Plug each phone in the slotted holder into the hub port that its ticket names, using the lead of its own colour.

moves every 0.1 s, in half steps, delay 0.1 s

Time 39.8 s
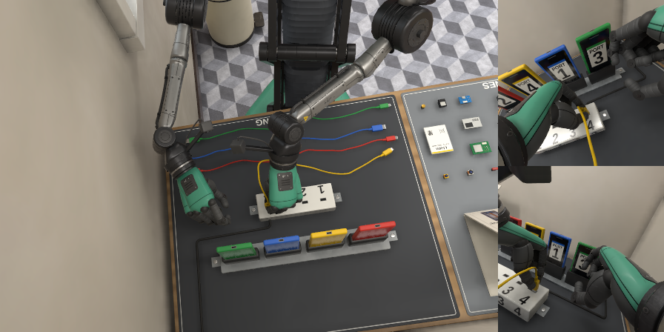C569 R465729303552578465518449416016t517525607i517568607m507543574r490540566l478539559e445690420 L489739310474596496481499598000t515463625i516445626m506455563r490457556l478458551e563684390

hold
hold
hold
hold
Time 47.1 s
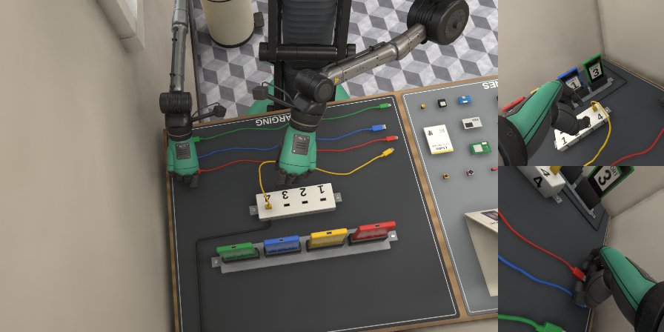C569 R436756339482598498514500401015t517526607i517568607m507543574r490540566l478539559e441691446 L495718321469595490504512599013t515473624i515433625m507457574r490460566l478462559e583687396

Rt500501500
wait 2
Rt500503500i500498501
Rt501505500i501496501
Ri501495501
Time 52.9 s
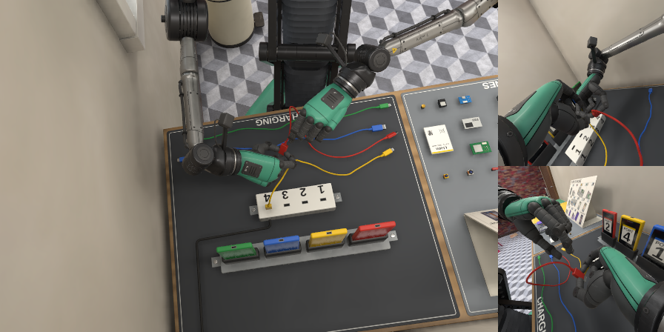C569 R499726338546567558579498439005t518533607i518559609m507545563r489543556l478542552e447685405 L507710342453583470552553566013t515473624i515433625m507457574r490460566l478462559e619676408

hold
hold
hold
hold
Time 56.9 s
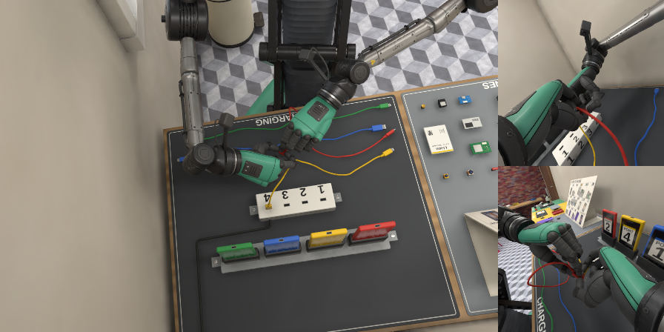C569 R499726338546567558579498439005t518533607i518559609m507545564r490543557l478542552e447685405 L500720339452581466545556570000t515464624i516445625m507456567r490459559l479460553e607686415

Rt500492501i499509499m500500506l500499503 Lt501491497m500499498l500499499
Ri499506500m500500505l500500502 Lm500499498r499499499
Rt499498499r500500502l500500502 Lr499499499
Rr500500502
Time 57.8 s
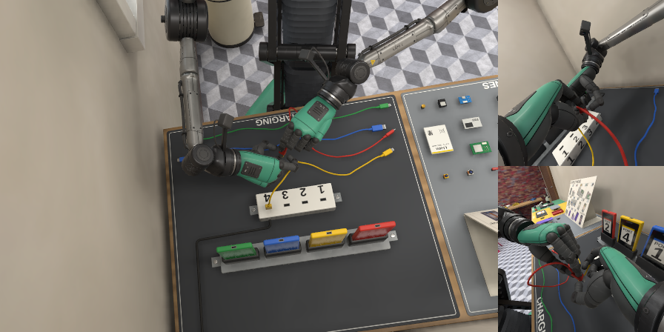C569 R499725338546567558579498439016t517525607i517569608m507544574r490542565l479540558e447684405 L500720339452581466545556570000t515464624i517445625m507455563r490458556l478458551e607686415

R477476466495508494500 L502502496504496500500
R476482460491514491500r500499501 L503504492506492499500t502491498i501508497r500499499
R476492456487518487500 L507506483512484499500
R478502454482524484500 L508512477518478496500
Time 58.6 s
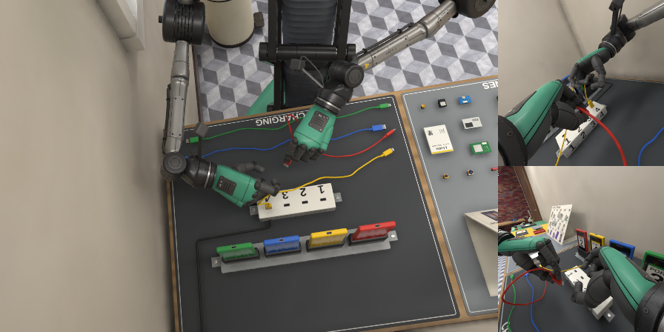C569 R491721322566566537564477426016t517525606i517569608m507544574r490540566l478539559e446683402 L502723334460587470533544584000t515464624i517445625m507455563r490457556l478458551e602688412

R480510452478530480500e514502499 L513518465526468494500
R482510453480530482500 L513514463526468496500
R484512457482526482500 L513518465526468494500
R486510461482522484500 L515518463524468494500
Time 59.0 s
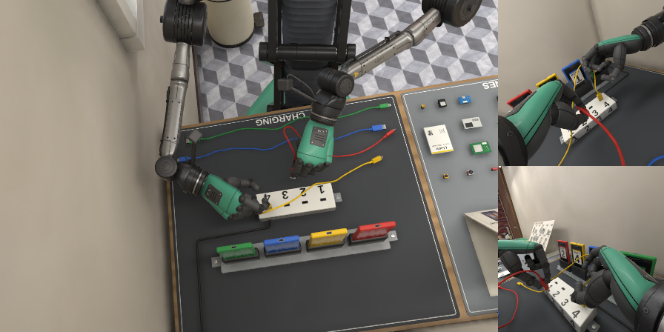C569 R487724310581558509540457419016t517525606i517569608m507544574r490540566l478539559e448683402 L505727326470593479511525596000t515463624i517445625m507455563r490457556l478458551e593690409

R489506471487518489500 L514520461522470494500
R492504483491512495500 L516520458522472494500
L515520463520476496500e470490459
R500500498500502498500 L515518464516480497500t501491497i501510497e486484453
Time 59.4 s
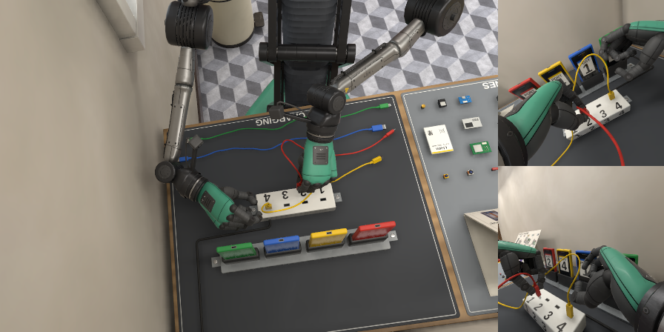C569 R485725304586551494526447420016t517525606i517569608m507544574r490540566l478539559e450681398 L509731318477597489490509599000t515463624i517445625m507455563r490457556l478458551e583691404

L512514473510486497500e491486465
R500500500500500500500 L508508481506492497500
L503504492
hold
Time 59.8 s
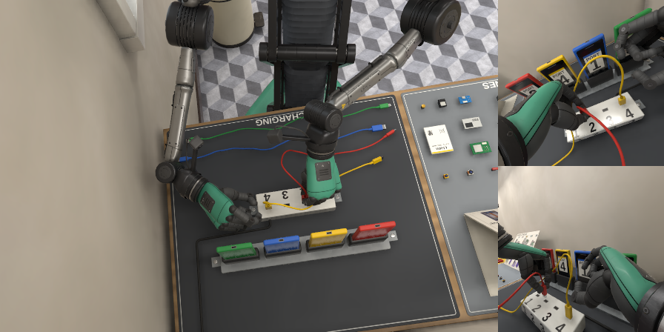C569 R485726303586551493525446420016t517525606i517569608m507544574r490540566l478539559e450681398 L511735312480598495480500598000t515464624i517445626m507455563r490457556l478458551e580688397

L500500500500500500500
hold
hold
hold
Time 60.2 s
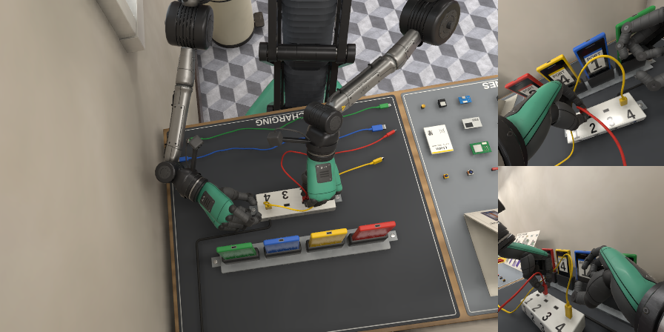C569 R485726304586551493525446420016t517525606i517569608m507544574r490540566l478539559e450681398 L511735312480598496479500598000t515464624i517445626m507455563r490457556l478458551e580688397

hold
hold
hold
hold
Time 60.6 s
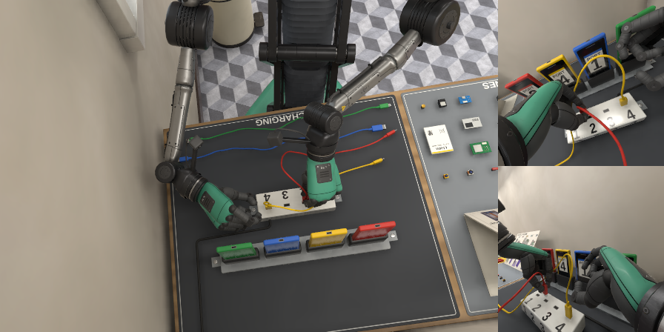C569 R485726304586551493525446420016t517525606i517569608m507544574r490540566l478539559e450681398 L511735312480598496479500598000t515464624i517445626m507455562r490457556l478458551e580688397

L500502502498500500500
L500506504496498502500
L500510504496498502500
L500512504496498502500
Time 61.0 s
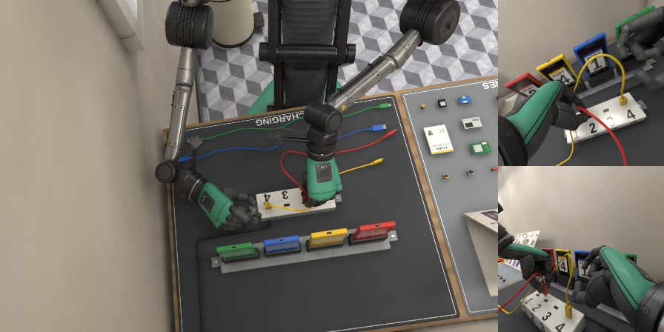C569 R485726304586551493525446420016t517525606i517569608m507544574r490540566l478539559e450681398 L511735312479598494479501598000t515464624i517445626m507455562r490457556l478458551e580688397

L500510502
L500506502
L500504502500498500500
L500504502500496500500
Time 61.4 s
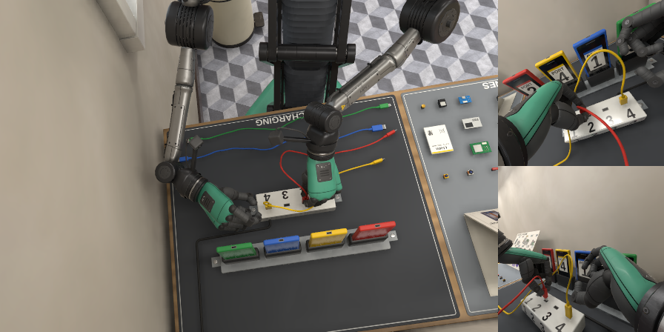C569 R485726304586551493525446420016t517525606i517569608m507544574r490540566l478539559e450681398 L511737312478597492478503598000t515464624i517445626m507455562r490457556l478458551e580689399

L500504502500502500500
L500502502500508500500
L500504500
hold
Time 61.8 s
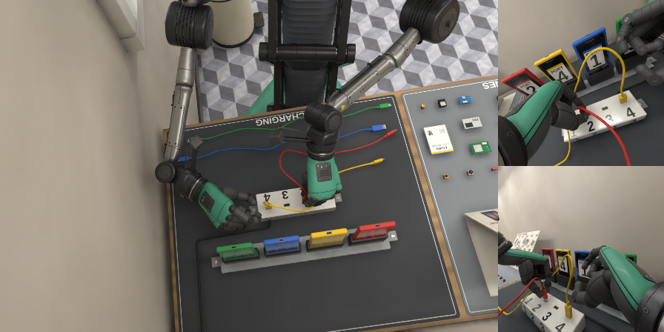C569 R485726304586551493525446420016t517525606i517569608m507544574r490540566l478539559e450681398 L511738313478597492478503598000t515464624i517445626m507455562r490457556l478458551e580689399

L500506500500496500500
L502506500500490500500
L502508502500494500500
L500508502500502498500
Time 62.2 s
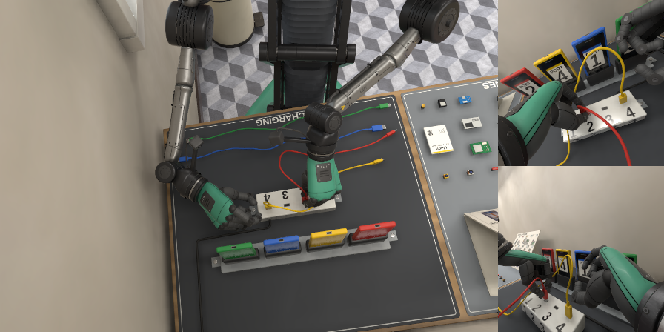C569 R485726304586551493525446420016t517525606i517569608m507544574r490540566l478539559e450681398 L511738313478597492478503597000t515463624i517445626m507455562r490457556l478458551e580689399

L500508502
hold
hold
L502512502502498502500t501487496i502513495m500500501
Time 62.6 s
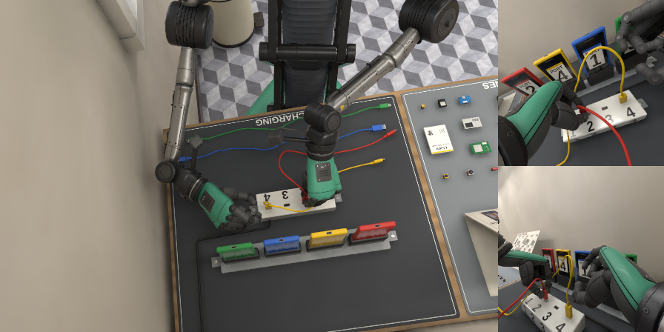C569 R485725304586551493525446420016t517525606i517569608m507544574r490540566l478539559e450681398 L511739313479597492478504598000t515463624i517445626m507455562r490457556l478458551e580689399

L504516502t502479492i503522490r500500501
L504520504502504502500t503473488i504527486
L506524503502508502500i504527486
L504526504502508504500r500500499
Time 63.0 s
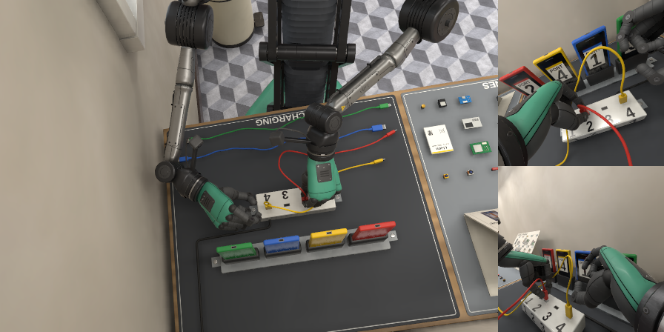C569 R485725304586551493525446420016t517525606i517569608m507544574r490540566l478539559e450681398 L511739313477597492479503598000t515462624i518445626m507455563r490457557l478458551e580689399

L504528504m500500499
L504528504504496500500
L506526503504492498500
L504520504
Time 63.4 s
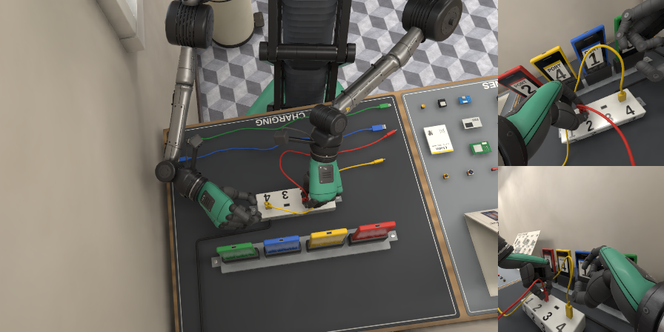C569 R485725304586551493525446420016t517525606i517569608m507544574r490540566l478539559e450681398 L511741313475596493481503598000t515462624i517445625m507455563r490457556l478458551e581689400

L506520503504500498500
hold
hold
L504516504
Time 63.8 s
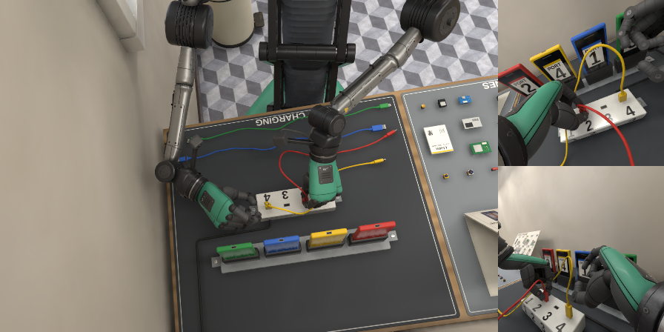C569 R485725304586551493525446420016t517525606i517569608m507544574r490540566l478539559e450681398 L511741313475596493480502598000t515462624i517445625m507455563r490457556l478458551e581689400

L504512504
L504508502
L502502500
L502500498
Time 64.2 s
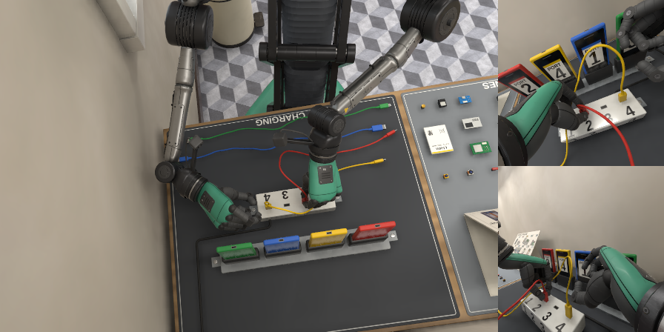C569 R484726304586551493525446420016t517525606i517569608m507544574r490540566l478539559e450681398 L511741313475597493480502598000t515462624i517445625m507455563r490457556l478458551e581689400

L502498498500500500500
L502496498
hold
hold
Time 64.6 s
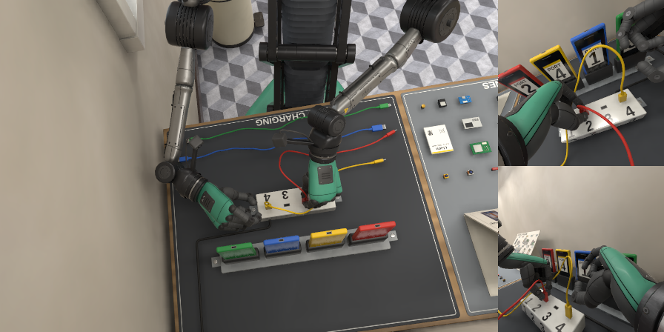C569 R485726304586551493525446420016t517525606i517569608m507544574r490540566l478539559e450681398 L511740312475597494480501598000t515463624i516446625m507455563r490457556l478458551e581689399

Lt503476490i504524488m500500501r500500501
Lt502489496i502510495m500500503r500501502l501502502
Lt501504500i499494499m499501508r500502505l500501504
Lt500510500i498488500m499500508r500502508l500502505
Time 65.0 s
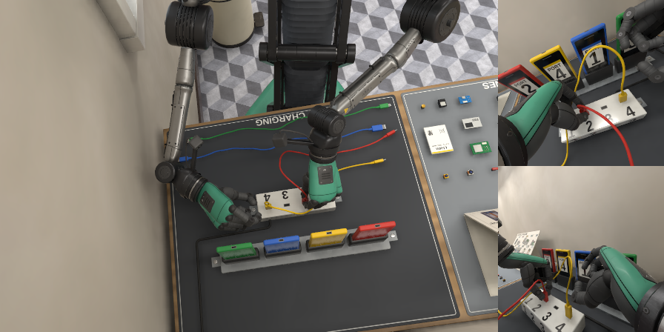C569 R485726304586551493525446420016t517525606i517569608m507544574r490540566l478539559e450681398 L511740312475597494480501598000t515463624i517445625m507455564r490458557l479459552e580689399

Lt500510500i498487500m500501508r500501507l500501504
Lt500508500i499491501m500501504l500500502
Lt500503500i499497500m500501503r500500502l500500502
hold
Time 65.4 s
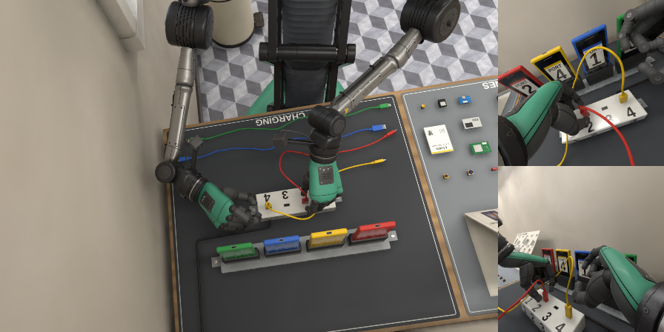C569 R485726304586551493525446420016t517525606i517569608m507544574r490540566l478539559e450681398 L511740312475597493480501598014t515474624i515433625m506457574r490460565l478460557e581689399

Lt500499500i500501500r500500501
Ll501500502
L500498502
L502492502
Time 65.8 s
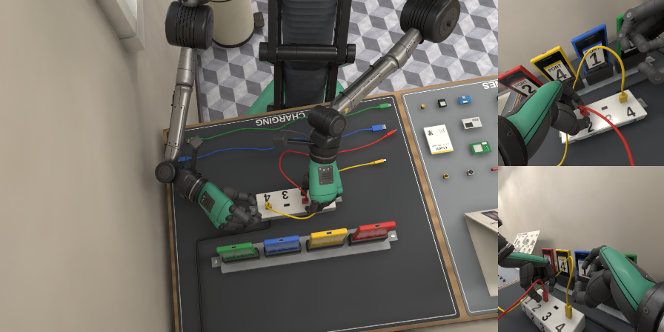C569 R485726304586551493525446420016t517525606i517569608m507544574r490540566l478539559e450681398 L511740312475597494480501598013t515473624i515433625m506457574r490460566l479461559e581689399

L506480501
L508468503
L509454509e520496498
L512442517
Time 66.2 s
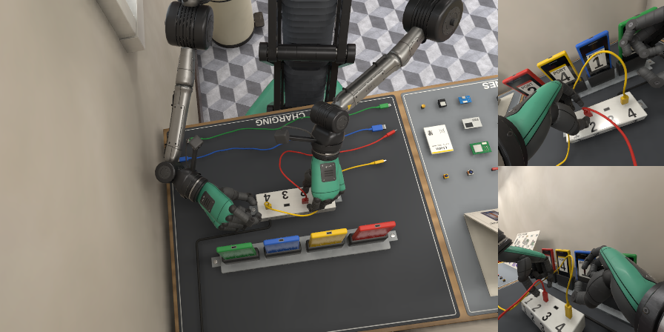C569 R485726304586551493525446420016t517525606i517569608m507544574r490540566l478539559e450681398 L513735313475597493480501598013t515473624i515433625m506457574r490460566l479461560e582689399

L512438521
L509444527
L504456526
L502468520
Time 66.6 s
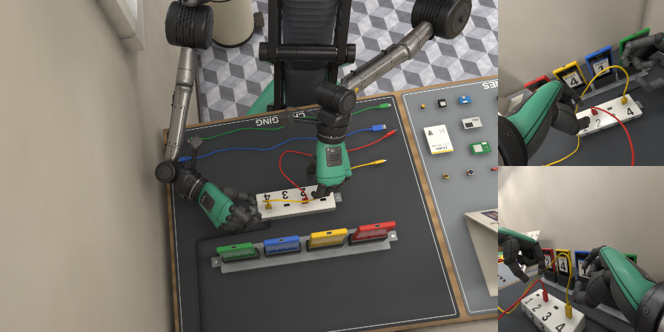C569 R485726304586551493525446420016t517525606i517569608m507544574r490540566l478539559e450681398 L515724317475597493480502598013t515473624i515433625m506457574r490460566l479461560e586689400

L501480512
hold
hold
hold
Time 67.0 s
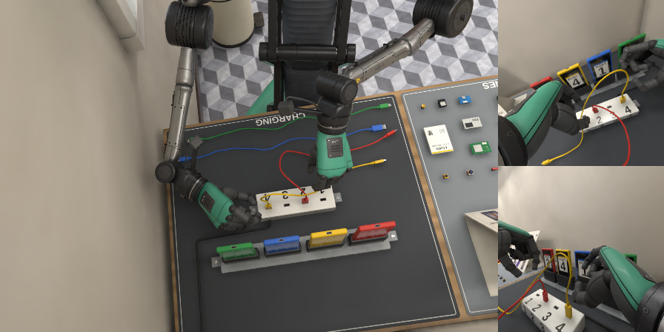C569 R485726304586551493525446420016t517525606i517569608m507544574r490540566l478539559e450681398 L515720320475597493480502598013t515473624i515433625m506457574r490460566l479461560e587689401

hold
Lt500503501i499495501
Lt500514502i499483502
Lt500528502i499470501
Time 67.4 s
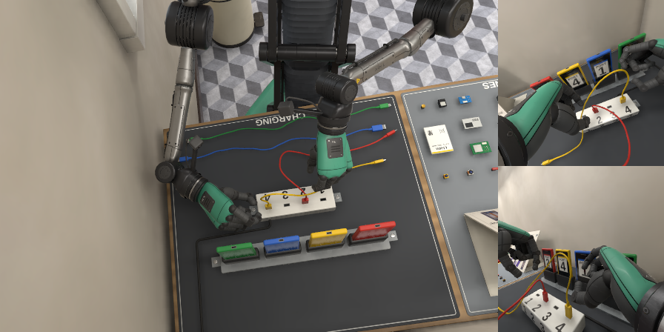C569 R485726304586551493525446420016t517525606i517569608m507544574r490540566l478539559e450681398 L515720319475597494480501598016t515474624i515431626m506457574r490460566l479461560e587689401

Lt500534499i500468498
Lt500526497i501478496
hold
hold
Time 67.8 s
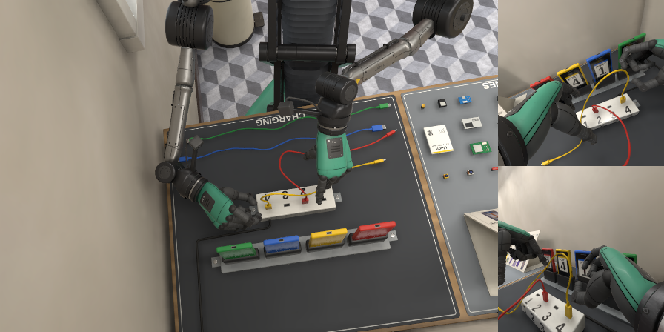C569 R485726304586551493525446420016t517525606i517569608m507544574r490540566l478539559e450681398 L515720319475597494480501598064t515507625i515399625m506457575r490460566l479461560e587689401

hold
hold
Rt500499501i500500502
Rt500495508i498507510
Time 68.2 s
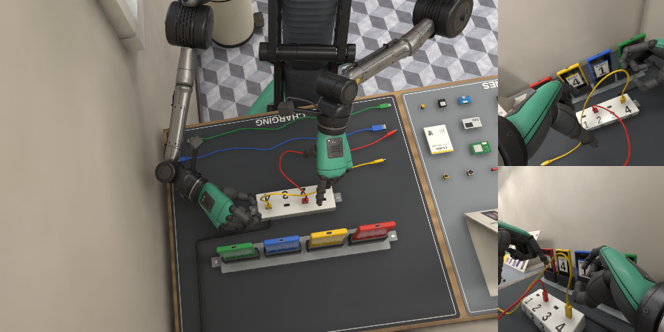C569 R485726304586551493525446420016t517525606i517569608m507544574r490540566l478539559e450681398 L515720319475597494480501598071t515512623i515396624m506457575r490460566l479461560e587689401

Rt501482516i497520516
Rt499472516i498528514
Rt500470509i500527506
Rt498479501
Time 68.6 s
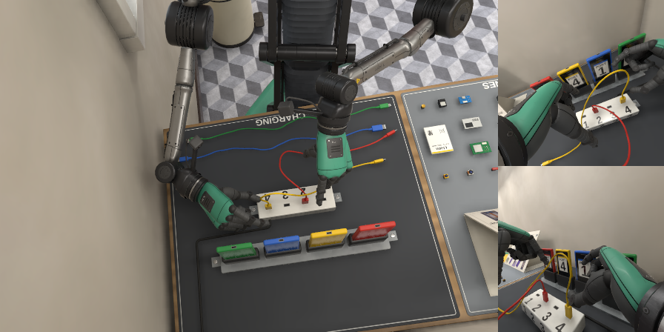C569 R485726304586551493525446420051t517503624i514594625m507544574r490540566l478539559e450681398 L515720319475597494480501598071t515512623i515395624m506457575r490460566l479461560e587689401

Rt498490499i501507499
Rt498496499
hold
hold
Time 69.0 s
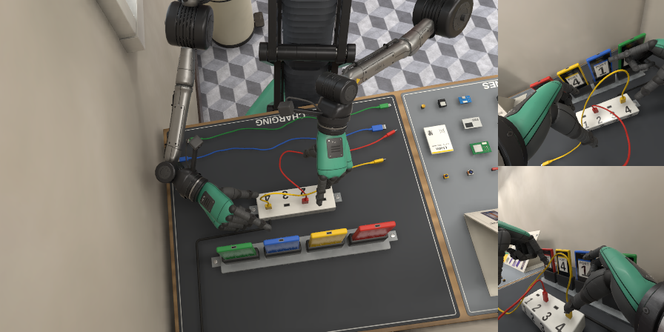C569 R485726304586551493525446420071t515488623i515605624m507544574r490540566l478539559e450681398 L515720319475597494480501598071t515512623i515395624m506457575r490460566l479461560e587689401

R504498504t500502500i500499500 L507500507500500498500t500495501i500501500
R509496507500498502500t500507501i500494501 L513502515502502496500t500489501i500507501
R515494513503494506500t500511501i500489501 L527506530501502494500t500486501i500511501
R522490516503492508500t500515501i500490500 L540506541503502490500t500487497i500510500
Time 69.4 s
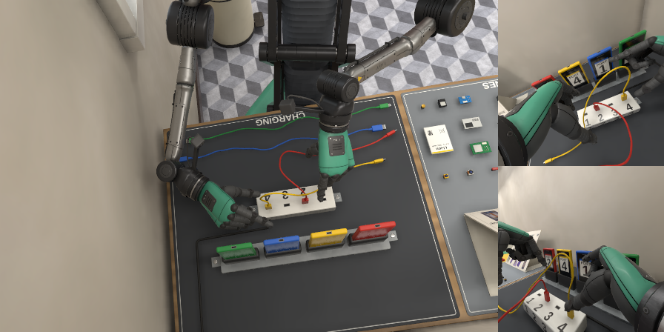C569 R486725304585552494527446420063t515493624i515598626m507544574r490540566l478539559e451682399 L517721321477597494481501598059t515504624i515403626m506457575r490460566l479461560e589689402

R530488523503490510500t500513500 L553508555503502486500t500489491i500506499e551496529
R535486529503490512500t500512500i500493499 L562510567505502484500t501487483i500507491
R537486533505488512500t500513500i500490500e487516533 L569516574504504482500i500510484
R539484535505488512500t500513500i500489500e476508528 L571518576504504480500t501490490i501510483
